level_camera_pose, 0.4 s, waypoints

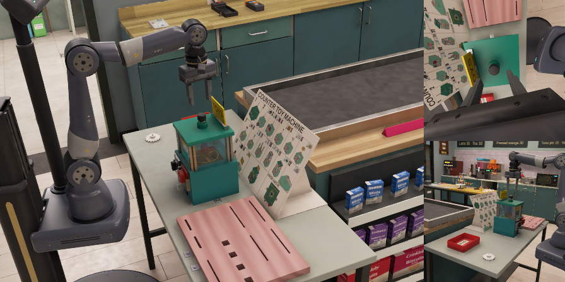R -86 677 1461, 0 100 0, -87 0 -49, 52. Base. Camera 1805, -4 50 87, 100 7 0
R478669615500600500413500451052 B500500500

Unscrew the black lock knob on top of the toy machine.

R479673616500600500413501451046 B500500501
